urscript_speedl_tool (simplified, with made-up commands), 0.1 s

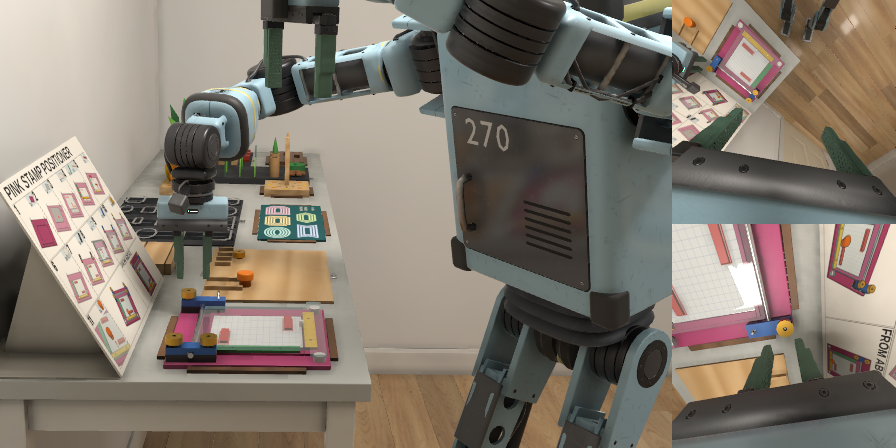R -219 434 1344, 0 100 0, -99 0 -13, 31. L -45 97 1071, 0 100 0, 55 0 -84, 110. Base. Camera 1325, 1 25 97, 100 -4 0

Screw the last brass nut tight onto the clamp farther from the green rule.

right: speedl(in_tool([-0.206, -0.091, -0.003, 0.04, 0.07, -1.35]), a=5)
right: rq_move(184)
left: speedl(in_tool([0.000, 0.000, 0.000, 0.00, 0.00, 0.00]), a=5)
left: rq_move(0)
set_base([0.000, 0.000, 0.00])
